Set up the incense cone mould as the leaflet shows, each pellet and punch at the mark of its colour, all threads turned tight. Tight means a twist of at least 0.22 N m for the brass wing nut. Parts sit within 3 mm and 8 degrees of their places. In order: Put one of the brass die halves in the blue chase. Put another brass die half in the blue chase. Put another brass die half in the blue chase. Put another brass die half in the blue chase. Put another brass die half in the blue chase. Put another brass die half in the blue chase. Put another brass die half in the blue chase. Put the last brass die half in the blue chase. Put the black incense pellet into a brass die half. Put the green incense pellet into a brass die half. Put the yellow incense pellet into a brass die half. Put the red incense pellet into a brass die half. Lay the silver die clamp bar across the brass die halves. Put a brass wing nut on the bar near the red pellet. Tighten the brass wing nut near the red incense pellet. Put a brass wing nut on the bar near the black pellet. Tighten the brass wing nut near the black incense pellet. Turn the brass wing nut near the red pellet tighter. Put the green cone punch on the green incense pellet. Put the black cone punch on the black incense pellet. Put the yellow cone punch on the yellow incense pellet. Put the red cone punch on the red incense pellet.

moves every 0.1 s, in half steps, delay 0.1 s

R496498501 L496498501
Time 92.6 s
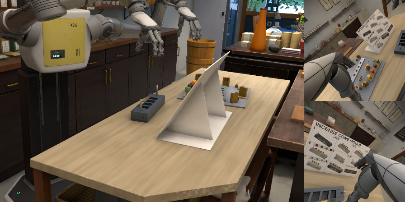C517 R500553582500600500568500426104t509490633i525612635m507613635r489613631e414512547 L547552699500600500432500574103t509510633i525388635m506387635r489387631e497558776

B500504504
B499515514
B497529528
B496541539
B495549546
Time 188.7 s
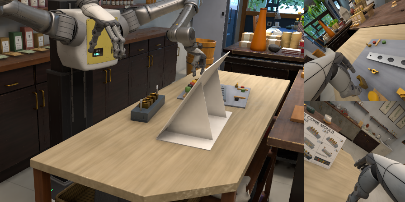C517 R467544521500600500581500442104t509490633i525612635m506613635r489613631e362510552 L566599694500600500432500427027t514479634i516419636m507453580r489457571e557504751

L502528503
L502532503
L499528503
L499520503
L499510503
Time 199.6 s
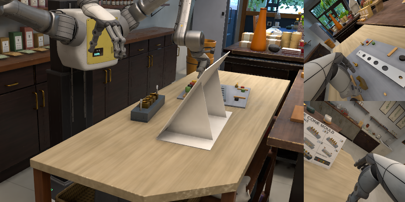C517 R467544521500600500581500442104t509490633i525612635m506613635r489613631e363510552 L568599664500600500453500412028t514480634i517418636m507453580r489457571e542482698

hold
hold
L500500500
hold
hold
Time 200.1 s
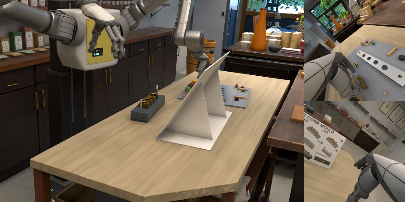C517 R467544521500600500581500442104t509490633i525612635m506613635r489613631e362510552 L567599663500600500453500412028t514480634i517418636m507453580r489457571e542482698

hold
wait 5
L499508506e493500485
L500516507e486500471
L500526507500498500500e481502460
L501530504e482506454
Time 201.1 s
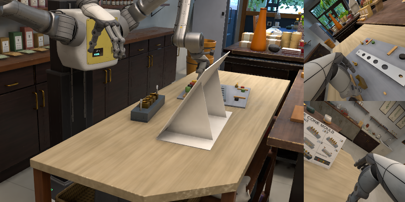C517 R467544521500600500581500442104t509490633i525612635m506613635r489613631e362510552 L567601663500600500453500412028t514480634i517418636m507453580r489457571e541482695

L501526504e485508459
L501518504e488506470
L499510506e492506481
hold
L499498503
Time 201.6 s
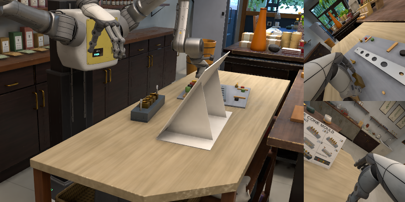C517 R467544521500600500581500442104t509490633i525612635m506613635r489613631e362510552 L567607664500600500454500411028t514480634i517418636m507453580r489457571e537483687

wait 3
L499500503
L501502504
hold
hold
L499498503
hold
Lt501497500i500504500
Lt501495500i500505500
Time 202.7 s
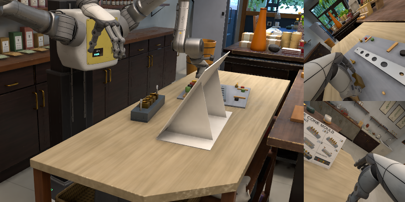C517 R467544521500600500581500442104t509490633i525612635m506613635r489613631e362510552 L567607664500600500454500411028t514480634i517418636m507453580r489457571e537483687

Li500505500
Lt501496500i500506500
Lt500501500i500506500
Lt500497499i500504499
Lt501489498i501509497m500500497r500500497
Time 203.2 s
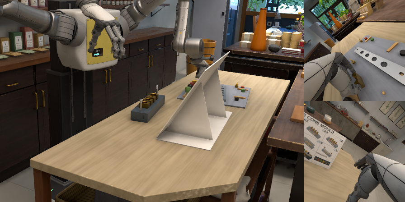C517 R467544521500600500581500442104t509490633i525612635m506613635r489613631e362510552 L568607664500600500454500411020t514476634i517426636m507453580r489457571e537483687

Lt501482496i502515495
L498486501t501482496i502516495m500500496r500500497
L500464500t501482496i502517496m500500497r500500497
L504440483500508500500t501482496m500500497r500500497
L509426456500518500500t501482496m500500497r500500497
L512430423500530500500t501482496i502517495m500500497r500499497e498492508
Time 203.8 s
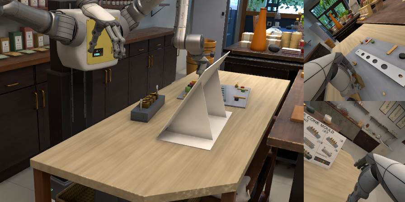C517 R467544521500600500581500442104t509490633i525612635m506613635r489613631e362510552 L568601663500600500452500412017t515474634i517427635m507453575r489456566e535479689

L512444397500540500500t501482496m500500497r500499497e505508492
L500464386498548501500t501482496m500500497r500499497e494512468
L479480383498554501500t501482496m500500497e478510452
L446488392499556498500t501482496m500499497r500499498
L419494409497558499500t501482495
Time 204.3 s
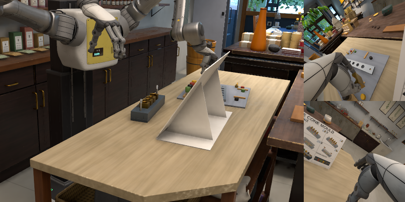C517 R467545520500600500581500442104t509490633i525612635m506613635r489613631e362510552 L568588637499600501424500435017t515474634i516427635m507453570r489455562e532478685

L400496427497558499500t501482495r500498499
L391498439497558499500t501482495
L384498449498558501500t501483496e459484474
L379500457499558503500t501483496e459484477
L373500466498556501500t501483496e460486478
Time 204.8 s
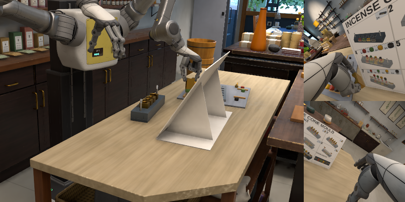C517 R467544521500600500581500442104t509490633i525612635m506613635r489613631e362510552 L544588617501600501402501481018t515474634i516427635m507452568r489453560e523475677

L371502474498552501500t501482496e461490477
L376508483498544504500t501482496e462494475
L386520490498536504500t501482495
L414532496499526503500t501482495
L453544502t500482495
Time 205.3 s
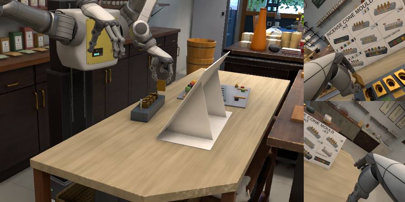C517 R466544521500600500581500442104t509490633i525612635m506613635r489613631e363510552 L513590609501600500403501524018t515474634i516427635m507452568r489453560e512473670

L483538504t500482496
L496520505t500482496
Lt500482496
Lt500482495
Lt500482495
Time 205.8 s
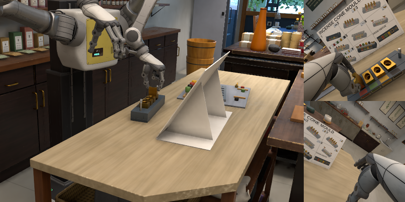C517 R467544520500600500581500442104t509490633i525612635m506613635r489613631e363510552 L507597609500600500404500529018t515474634i516427635m507452568r489453560e511477665

Lt500482495
Lt500482495
Lt500482495
Lt500482496
Lt500482496
Lt500482496
Lt500482495
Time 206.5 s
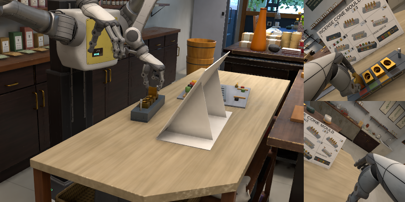C517 R467544521500600500581500442104t509490633i525612635m506613635r489613631e363510552 L506597609500600500404500529018t515474634i516427635m507452568r489453560e511477665

L502498503497500499500t500482495
L502500506t500482495
L502504506497500499500t500482495
L502504506t499482495
L501506504t499482495
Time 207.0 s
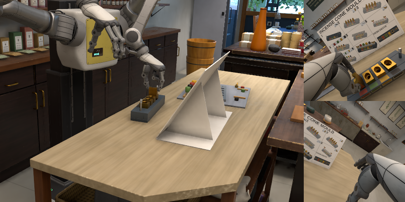C517 R467544521500600500581500442104t509490633i525612635m506613635r489613631e363510552 L507598610500600499404500529018t515474634i516427635m507452568r489453560e512478665

L499508503t499482496
L499510503t499482496
L499510503t499482495
L498510504t499482495
L498510504t499482495
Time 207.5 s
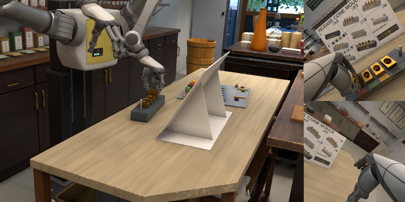C517 R467544521500600500581500442104t509490633i525612635m506613635r489613631e363510552 L507600610500600499404500529018t515474634i516427635m507452568r489453560e513480664

L499510503t499482495
L499510503t499482495
L499510503t499482495
L499510503t499482495
L499510503t499482495
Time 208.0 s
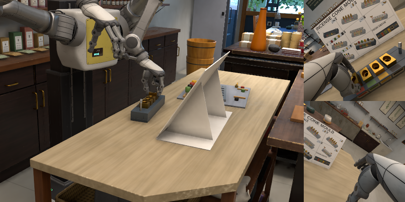C517 R467544521500600500581500442104t509490633i525612635m506613635r489613631e363510552 L507604610500600499404501529018t515474634i516427635m507452568r489453560e513482662

L499508503t499482495e510518493
L499506503t499482495e511516495
Lt499482496
Lt498482496
Lt498482495i503517495
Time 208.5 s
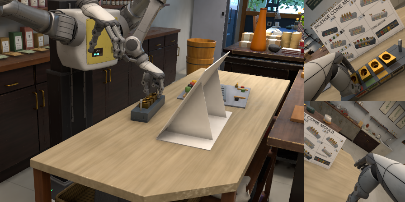C517 R467544521500600500581500442104t509490633i525612635m506613635r489613631e363510552 L507606610500600499404501529018t515474634i516427635m507452568r489453560e515485661

Lt499483495i503516495
Lt499492498i501508498
Lt500500501i499500500
Lt500501500i499500500
Li500499500
Lt500500499
Lt500501500i500499500
Lt499505500i500494500m500500501r500501501
Lt499505500i500493500m500501506r500502505
Lt499503500i500495500m500502508r500503507
Lm500501508r500503507
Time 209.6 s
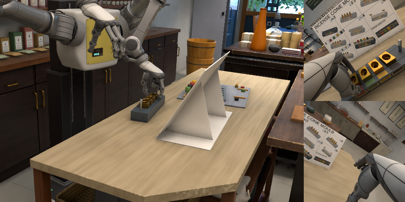C517 R467544521500600500581500442104t509490633i525612635m506613635r489613631e363510552 L507606610500600499404501529027t514480634i516420636m507452570r489454562e515485661

L502484503m499500506r500501506
L505460504t500499500
L528442513m500500502
L564438525r500500501
L598454537m500500501
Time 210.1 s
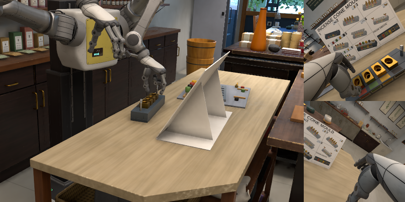C517 R466544520500600500581500442104t509490633i525612635m506613635r489613631e363510552 L509599610500600499404501529028t514480634i516418636m507453579r489456571e516480666

L618476542e591508589
L628492546e614538598
L630498546e609548601
L630498546e595554603
L626498547502500499500e572544596
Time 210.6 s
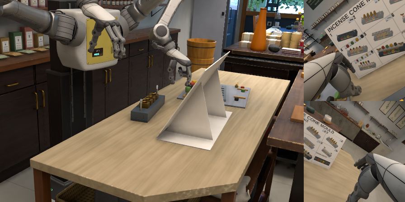C517 R467544521500600500581500442104t509490633i525612635m506613635r489613631e363510552 L539593620500600499404500529027t514480634i516418636m507453580r489457571e539482691

L626498547e561548594
L628498546e551546589
L628500546e542546583
L630500546e535548575
L628500546
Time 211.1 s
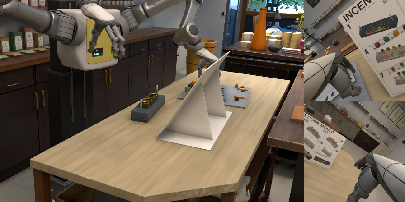C517 R467544521500600500581500442104t509490633i525612635m506613635r489613631e362510552 L572593632499600500404499529027t514480634i516418636m507453580r489457571e555494716

L628502546
L613520541
L594546534e525562520
L560562523e525566505
L527562511e518552495
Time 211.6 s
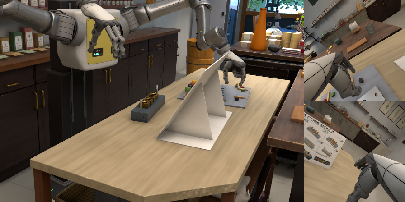C517 R466544521500600500581500442104t509490633i525612635m506613635r489613631e362510552 L603598643499600500404499529027t514480634i516418636m507453580r489457571e560505728

L504542502499500498500e512536490
hold
L497502499
hold
hold
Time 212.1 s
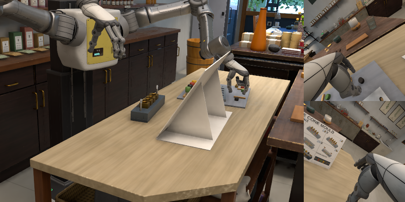C517 R467544521500600500581500442104t509490633i525612635m506613635r489613631e362510552 L607607644500600500404500529027t514480634i516418636m507453580r489457571e563512728

hold
hold
hold
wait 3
L500506500t500499500i500502500
L501514497t501496500i500505500
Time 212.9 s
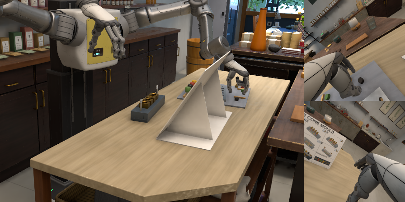C517 R467544521500600500581500442104t509490633i525612635m506613635r489613631e362510552 L607607644500600500404500529027t514480634i516418636m507453580r489457571e563512728

L501522497i500505500
L500526500t501496500i500505500
L499524503t501496500i500504500
L499516503
L499508503t500496499i500505499
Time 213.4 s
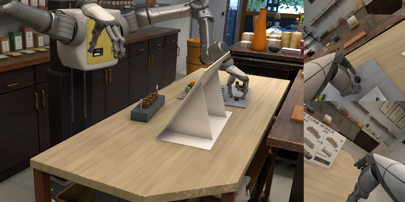C517 R467544521500600500581500442104t509490633i525612635m506613635r489613631e362510552 L607613643500600500404500529019t515474634i516425636m507453580r489457571e564516726

Lt500501500i500501500
Lt500499500i500503500
Lt500493499i501508498m500500498r500500498
Lt500500501i500501500m500500501r500500501
Lt500499501i499502501r500500501
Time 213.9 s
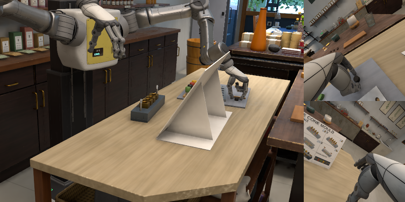C517 R467544521500600500581500442104t509490633i525612635m506613635r489613631e362510552 L607614643500600500404500529010t515469633i517432634m507453579r489457570e564517726

Lt500498501i499501501
Lt501495500i500505500
Lt500498499i500503499
Lt500494498i501507498m500500498r500500498
L498494501t500493498i501508498m500500496r500500497
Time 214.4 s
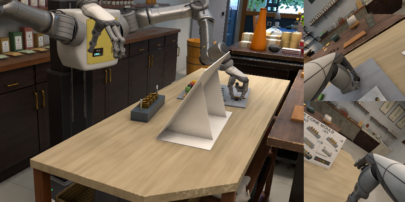C517 R467544521500600500581500442104t509490633i525612635m506613635r489613631e362510552 L607614643500600500404500529008t516467634i517433635m507453581r489457572e564517726

L497474502t500493499r500500497
L493448504t500493499m500500496r500500497e491466504
L476422506t501493498m500500497r500500497e483444511
L452410507t501493498m500500497r500500497
L418420506t500493498m500500497r500500497
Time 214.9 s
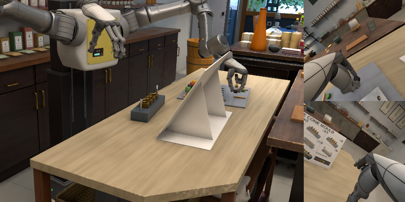C517 R467544521500600500581500442104t509490633i525612635m506613635r489613631e362510552 L603602643500600500404500529006t516466634i517435635m507453575r489456566e562511728

L391442504
L374468494t500494498m500500497r500499498e485462488
L370488480
L371498463
L376502449t500494499m500499498r500499499e489486414
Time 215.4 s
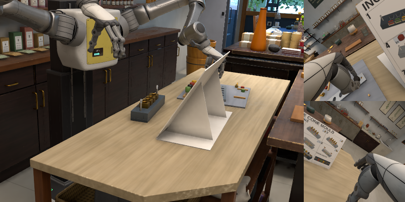C517 R466544521500600500581500442104t509490633i525612635m506613635r489613631e362510552 L574591641501600499404501529006t516466634i517435635m507453571r489456563e558500729

L380500437e482484395
L381500432e476486387
L384500428e470492384
L390498426e462494384
L393498424e454498385
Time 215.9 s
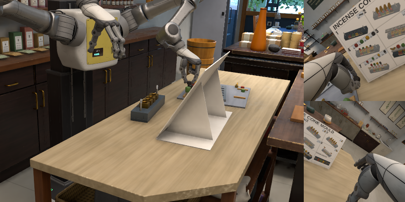C517 R466544520500600500581500442104t509490633i525612635m506613635r489613631e362510552 L544592623500600500404500529006t516466634i517435635m507452569r489455562e553496704

L392498422e445500386
L394498418e440506389
L398498416e434508395
L403498413e427514399
L404500412e424520406
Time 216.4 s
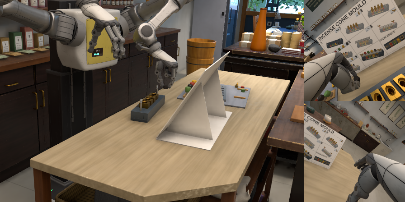C517 R466544520500600500581500442104t509490633i525612635m506613635r489613631e362510552 L517592601500600501404500529006t516466634i517435635m507452569r489455562e538496675

L412504416e427526414
L423510426e433530427
L448524450e453534447
L476534478
L495526496
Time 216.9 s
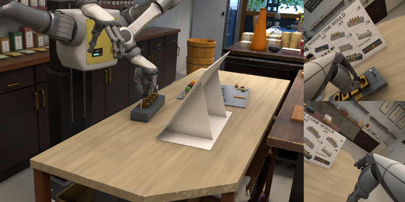C517 R466544520500600500581500442104t509490633i525612635m506613635r489613631e363510552 L498596582500600501404500529006t516466634i517435635m507452569r489455562e521502655

hold
hold
hold
hold
L501498502
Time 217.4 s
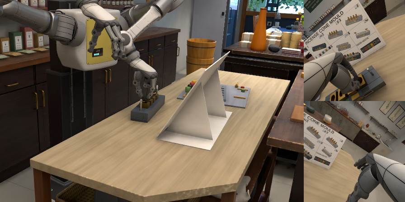C517 R466544521500600500581500442104t509490633i525612635m506613635r489613631e363510552 L498598582500600500404500529006t516466634i517435635m507452569r489455562e520504653

hold
L503496501
L501496502
hold
hold
hold
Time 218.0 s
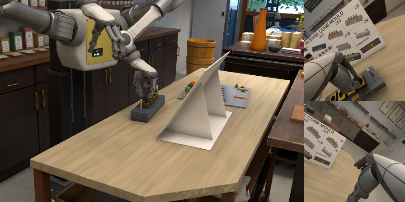C517 R467544521500600500581500442104t509490633i525612635m506613635r489613631e363510552 L498598582500600500404500529006t516466634i517435635m507452569r489455562e520504653

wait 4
L499500503
L498506504499500498500
L497508502498500497500
L497508502
L498508504
L501510504
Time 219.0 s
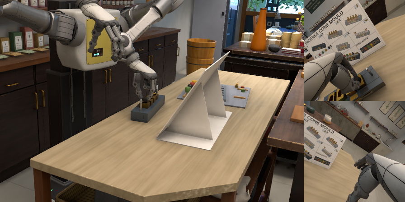C517 R466544520500600500581500442104t509490633i525612635m506613635r489613631e363510552 L498600582501600499404501529006t516466634i517435635m507452569r489455562e520505652

L499510503
L499506503
hold
L499498503
hold
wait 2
